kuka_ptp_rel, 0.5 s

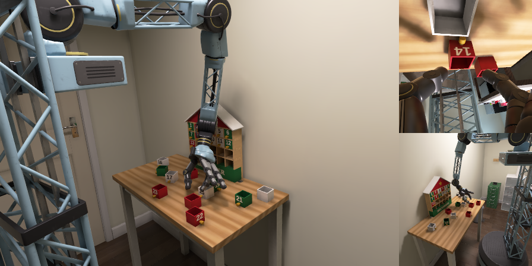R joints 24 81 17 98 134 -47 -52, 457 -113 89, -58 -10 -81, -10 -98 19, 60, tips 0 -43 176, 30 125 157, 0 41 178, -30 125 157. Torso joints 859. Camera -294 -697 562, 78 57 -25, 57 -82 -7

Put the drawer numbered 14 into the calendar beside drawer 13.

PTP_REL {A1 -0.92, A2 4.39, A3 -1.31, A4 -3.78, A5 -0.20, A6 1.32, A7 -0.43}
SET_torso({t1 -1.6})
